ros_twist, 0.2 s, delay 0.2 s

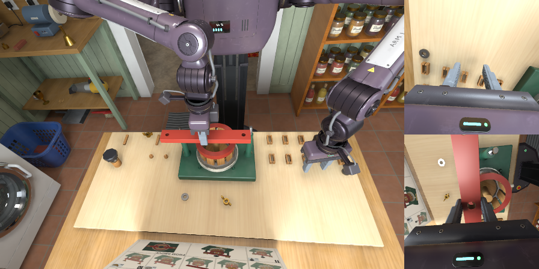R 451 -78 219, 1 0 -100, -100 1 -1, 36. L 481 256 91, 0 -1 -100, 18 -98 1, 45. Base. Camera 832 -1 728, -60 -13 -79, -7 99 -11

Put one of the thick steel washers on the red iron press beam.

right_twist: {linear: {x: -0.053, y: 0.031, z: -0.027}, angular: {x: -0.01, y: 0.00, z: 0.00}}
right_gripper: {position: 0.000}
left_twist: {linear: {x: -0.050, y: 0.228, z: -0.092}, angular: {x: 0.01, y: -0.01, z: 0.13}}
left_gripper: {position: 0.045}
cmd_vel: {linear: {x: 0.000, y: 0.000}, angular: {z: 0.00}}
